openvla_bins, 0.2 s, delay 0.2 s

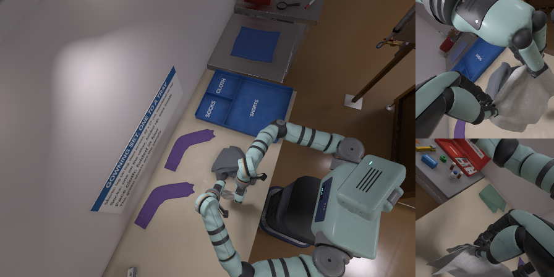R 147 269 910, 10 38 92, -39 86 -32, 0, tips 8 31 104, 18 39 104, 3 43 107. L 62 239 933, 9 38 92, -38 87 -32, 0, tips 15 -30 105, 18 -42 105, 3 -40 104. Base. Camera 1213, -10 -38 -92

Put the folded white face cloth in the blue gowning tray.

128 128 128 128 128 128 0 128 128 128 128 128 128 128 128 128 128 128 128 128 128 128 0 128 128 128 128 128 128 128 128 128 135 86 125
